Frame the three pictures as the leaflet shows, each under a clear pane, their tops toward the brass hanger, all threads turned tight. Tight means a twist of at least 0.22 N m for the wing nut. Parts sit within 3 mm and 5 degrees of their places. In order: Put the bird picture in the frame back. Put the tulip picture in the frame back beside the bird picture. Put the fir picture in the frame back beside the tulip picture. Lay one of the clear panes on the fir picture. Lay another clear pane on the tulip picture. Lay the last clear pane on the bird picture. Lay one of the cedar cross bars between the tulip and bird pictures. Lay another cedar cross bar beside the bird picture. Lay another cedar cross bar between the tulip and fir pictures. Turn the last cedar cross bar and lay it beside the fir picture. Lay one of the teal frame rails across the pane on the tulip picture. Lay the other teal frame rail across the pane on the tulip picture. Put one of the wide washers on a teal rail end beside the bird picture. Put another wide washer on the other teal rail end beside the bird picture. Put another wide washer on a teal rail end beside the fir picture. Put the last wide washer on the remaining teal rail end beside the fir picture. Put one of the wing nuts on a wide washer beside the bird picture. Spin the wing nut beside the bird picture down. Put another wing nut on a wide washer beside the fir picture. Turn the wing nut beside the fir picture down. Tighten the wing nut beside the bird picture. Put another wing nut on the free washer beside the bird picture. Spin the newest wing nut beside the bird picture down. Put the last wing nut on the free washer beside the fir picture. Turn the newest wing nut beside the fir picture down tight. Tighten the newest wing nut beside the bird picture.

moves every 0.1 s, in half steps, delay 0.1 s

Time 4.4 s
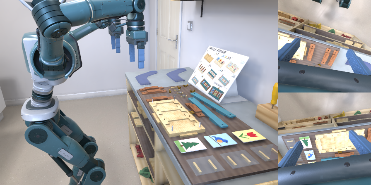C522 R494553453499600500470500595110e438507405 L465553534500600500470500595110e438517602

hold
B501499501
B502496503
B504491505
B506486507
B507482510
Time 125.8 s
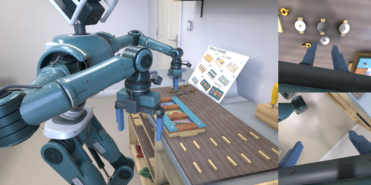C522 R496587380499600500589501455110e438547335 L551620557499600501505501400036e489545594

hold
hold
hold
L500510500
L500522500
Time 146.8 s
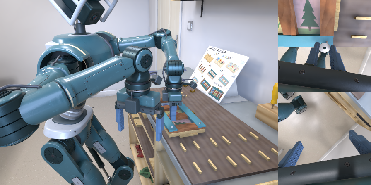C522 R496587380499600500589501455110e438547335 L529611444500600500500500400025e527537518

hold
hold
L501512499499498499500
L500524497
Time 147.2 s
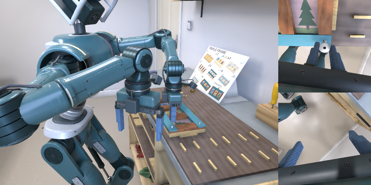C522 R496587380499600500589501455110e438547335 L529612444500600499501499400025e527538518

L500528497
L503526500
L501520501
L500512500e499496496
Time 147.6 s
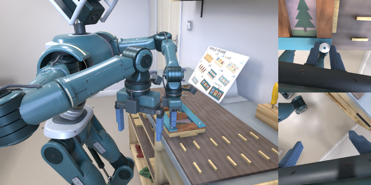C522 R496587380499600500589501455110e438547335 L529618444500600499501499400025e527541517

L500506500e499494496
L500506500e500502500
L500510500
L500512500
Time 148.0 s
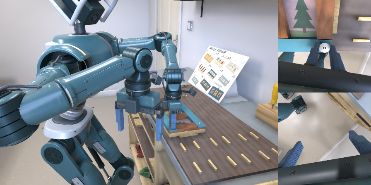C522 R496587380499600500589501455110e438547335 L529619444500600499501499400025e527541516

hold
hold
hold
L500500500500500500510
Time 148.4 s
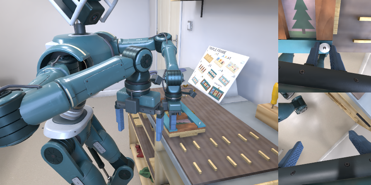C522 R496587380499600500589501455110e438547335 L529620444500600499501499400025e527541516

L500500500500500500507
hold
hold
hold
hold
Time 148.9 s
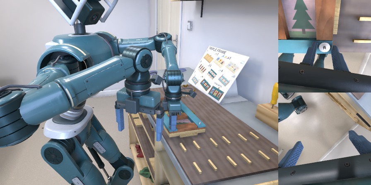C522 R496587380499600500589501455110e438547335 L529620444500600499501499400034e527541516

hold
hold
L500484500
L503466503
L506462519
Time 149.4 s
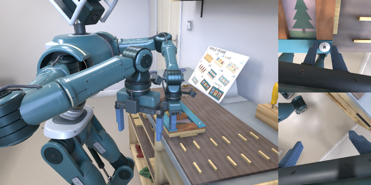C522 R496587380499600500589501455110e438547335 L529618444500600499501499400032e527539517

L511470539500500500504
L522482566
L530494591501500501500
L535500603
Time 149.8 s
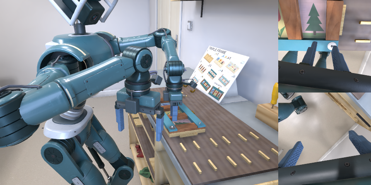C522 R496587380499600500589501455110e438547335 L533612455501600498501498400036e527536531

L534502604
L534500604
L534500604
L535500605
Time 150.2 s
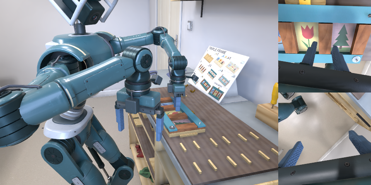C522 R496587380499600500589501455110e438547335 L540612478500600499501499400036e523536552

L534500604501500501500e467498578
L534500604e463498573
L534500604e461504570
L534500604e461506562
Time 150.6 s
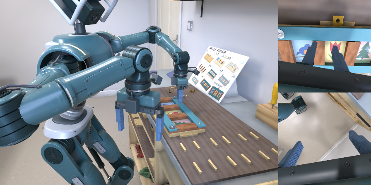C522 R496587380499600500589501455110e438547335 L548612501500600499501499400036e514537569

L535500603
L535500603
L535500603
L534500604
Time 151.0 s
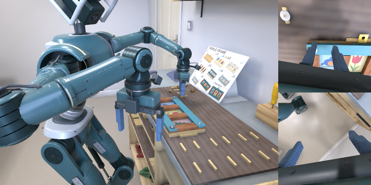C522 R496587380499600500589501455110e438547335 L555612524500600500501500400036e505539580

L534502601
L528510585
L520520565e488502511
L514530536e499502501
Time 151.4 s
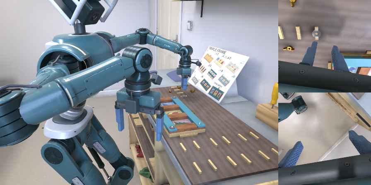C522 R496587380499600500589501455110e438547335 L562614545499600500501500400036e500541585

L508532512e503508497
L501524501e501508499
Le499502501
hold
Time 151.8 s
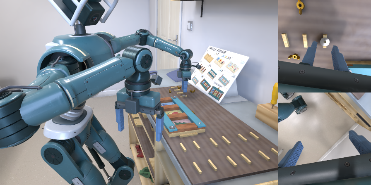C522 R496587380499600500589501455110e438547335 L563620548500600500501500400036e501542585

hold
L500512500
L500522500
L500526500
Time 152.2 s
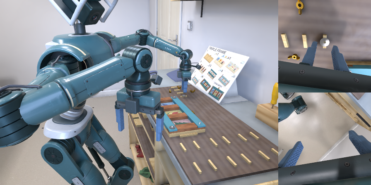C522 R496587380499600500589501455110e438547335 L563621548500600500501500400036e501543584

L500526500
L500524500
L500518500
L500508500500502500500
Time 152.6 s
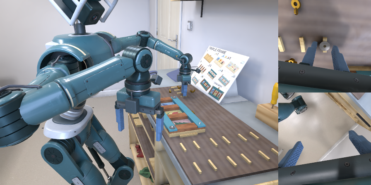C522 R496587380499600500589501455110e438547335 L563627548500600500501500400036e502545584

hold
hold
L499500499500500500486
hold
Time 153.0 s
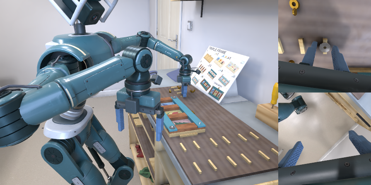C522 R496587380499600500589501455110e438547335 L563627548500600500500500400036e502545584

hold
L500500500500500500497
hold
hold
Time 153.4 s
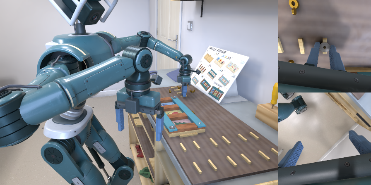C522 R496587380499600500589501455110e438547335 L563627548500600500500500400024e502545584

L500484500
L500466497
L499446487
L499450484
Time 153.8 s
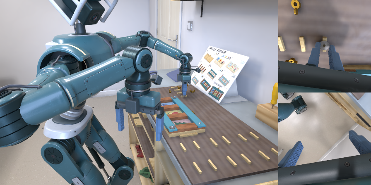C522 R496587380499600500589501455110e438547335 L563622547500600500500500400021e501543584

L499476490
L500496497
hold
L500496500
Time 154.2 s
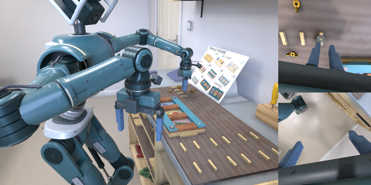C522 R496587380499600500589501455110e438547335 L563617545500600500500500400021e501542584

L500488500
L500480503
L501482510
L502494514500500500515
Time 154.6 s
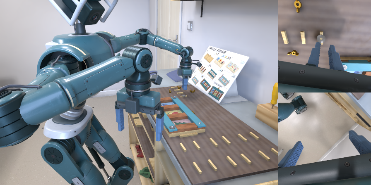C522 R496587380499600500589501455110e438547335 L563614546500600500500500400021e501541585

L502516511
L501532504
L500532500
L500522500
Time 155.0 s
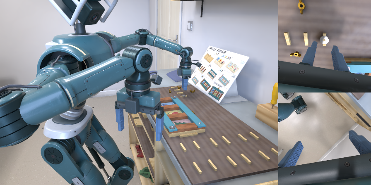C522 R496587380499600500589501455110e438547335 L563618547500600500500500400036e501543585

L500510500
hold
L500500500
hold
L500504500
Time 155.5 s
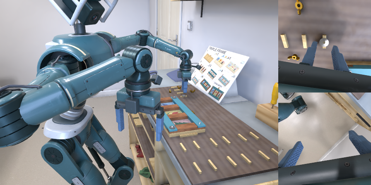C522 R496587380499600500589501455110e438547335 L563620547500600500500500400036e501543585

L500514500
L499524501
L500528503
L501528501
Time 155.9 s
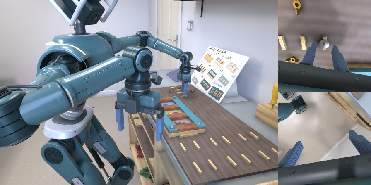C522 R496587380499600500589501455110e438547335 L563624548499600500500500400036e502545584

L500522500
L500514500
L500506500
hold
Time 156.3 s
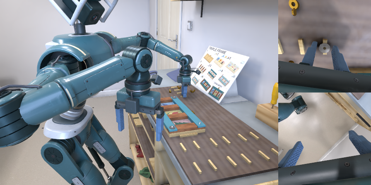C522 R496587380499600500589501455110e438547335 L563628548500600500500500400036e502546584

L500500500500498500486
hold
hold
hold
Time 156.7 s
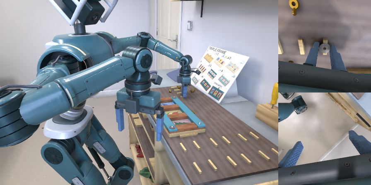C522 R496587380499600500589501455110e438547335 L563628548500600500501500400024e502546584

L500500500500500500497
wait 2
L500484500
L500466497
L498446486
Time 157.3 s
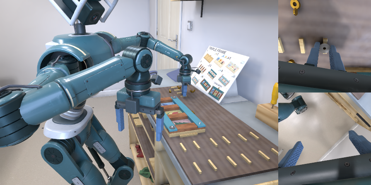C522 R496587380499600500589501455110e438547335 L563624547500600500501500400024e502545584

L497434473
L498446456e514474485
L499470442e520476477
L498488435e527486470
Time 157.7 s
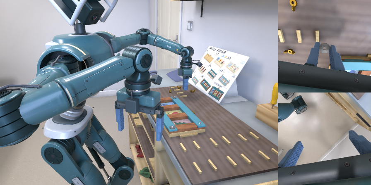C522 R496587380499600500589501455110e438547335 L563613538500600500501500400024e504540582

L498496432e529494469
L498498432
L497500433
L498500432
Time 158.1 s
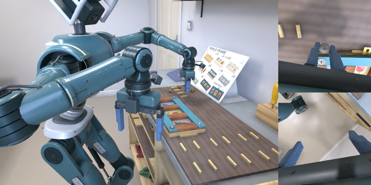C522 R496587380499600500589501455110e438547335 L562613524500600500501500400024e510539575

L498498432
L498498432
L498498432
L498500432
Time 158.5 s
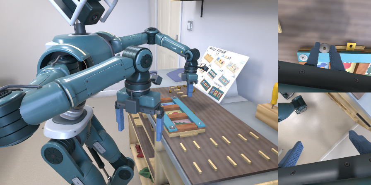C522 R496587380499600500589501455110e438547335 L562612508500600500501500400024e517538566

L498500432
L498500432
L498498432
L498498432e520494444
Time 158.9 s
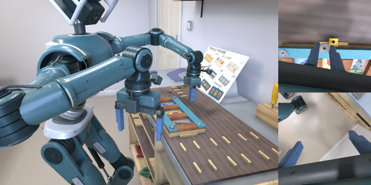C522 R496587380499600500589501455110e438547335 L562612493499600500501500400024e522539555

L498498432
L498498432499502499500
L498498432
L499500433
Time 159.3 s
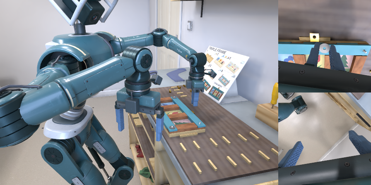C522 R496587380499600500589501455110e438547335 L561612478500600500501500400024e526538542

L498500432
L498498432
L498498432
L498498432
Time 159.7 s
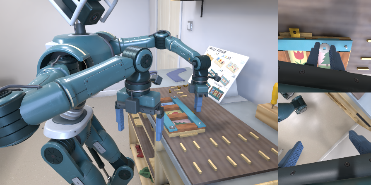C522 R496587380499600500589501455110e438547335 L561612463499600499501499400024e528540529

L498500435
L497500446
L498498462
L500498479
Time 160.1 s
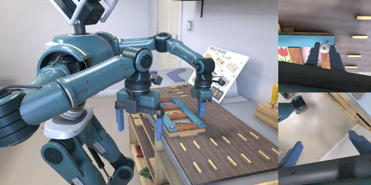C522 R496587380499600500589501455110e438547335 L560612451499600500501500400024e527541517

hold
hold
hold
L500512500
L500524500
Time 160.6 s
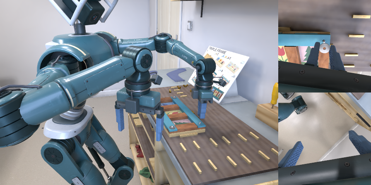C522 R496587380499600500589501455110e438547335 L560612450499600499501499400024e527542516

L500530500
L501528499
L501520499
L500512500
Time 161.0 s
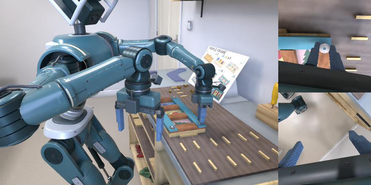C522 R496587380499600500589501455110e438547335 L561618450499600499501499400024e527545516

L499508501
L500508500
L500510500
L500514500
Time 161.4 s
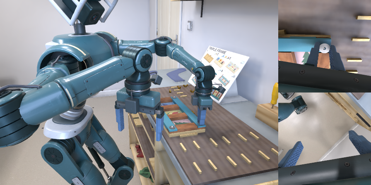C522 R496586380499600500589501455110e438547335 L560619450499600499501499400024e527546516

L500514500
L500508500
hold
hold
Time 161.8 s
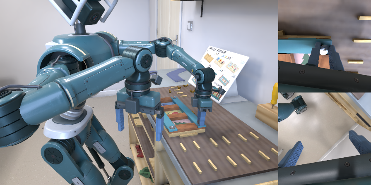C522 R496587380499600500589501455110e438547335 L560621450499600499501499400021e527547515

hold
hold
L500500500500500500511
hold
hold
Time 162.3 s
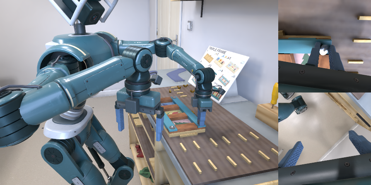C522 R496587380499600500589501455110e438547335 L560621450499600499501499400031e527547515

hold
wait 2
L500484500
L500466503
L502458517500498500500
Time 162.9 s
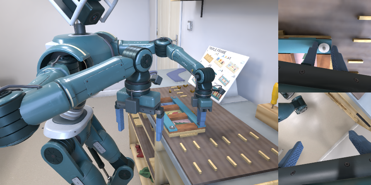C522 R496587380499600500589501455110e438547335 L561619450499600499501499400032e527545516

L504460537500496500494
L508476568500494500500
L509492594501492501500
L511500605501490501500
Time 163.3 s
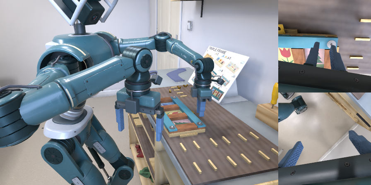C522 R496587380499600500589501455110e438547335 L562612461500600499504500400026e528540530

L513500607500488500500
L511502608500488500500
L511502608501490501500
L513500607501490501500
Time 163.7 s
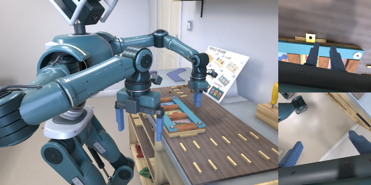C522 R496587380499600500589501455110e438547335 L564612485500600499513499401026e524539550

L513500607501490501500
L510500607500490500500
L510500607500490500500e465494566
L513500607501490501500
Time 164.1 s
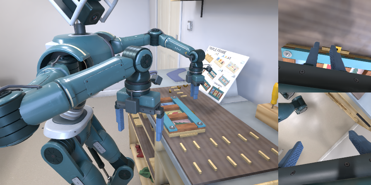C522 R496587380499600500589501455110e438547335 L566612509500600500520500402026e516539566

L513500607501490501500
L511502608500490500500
L513500607500490500500
L511500605500490500500
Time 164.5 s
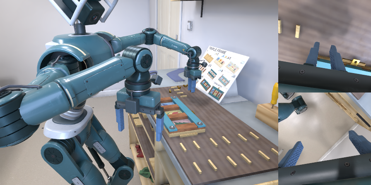C522 R496587380499600500589501455110e438547335 L569612533500600500528500404026e508540577

L513500607501490499500
L513500607501488499500
L513500607501488501500
L513500607501490501500e484500515
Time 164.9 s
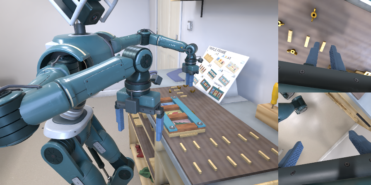C522 R496587380499600500589501455110e438547335 L571612557500600500536500407026e502543584

L513500607501490499500
L511498608501490499500
L510502604501490499500
L509512586501492499500
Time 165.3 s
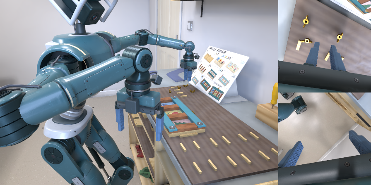C522 R496587380499600500589501455110e438547335 L574612581499600501543501410026e500544586

L508522563501494499500
L507530534
L504534513
L501522501
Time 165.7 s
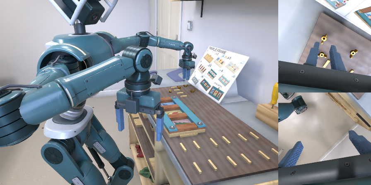C522 R496587380499600500589501455110e438547335 L575618592500600501546501411026e502547584

hold
hold
L500500500
L500504500
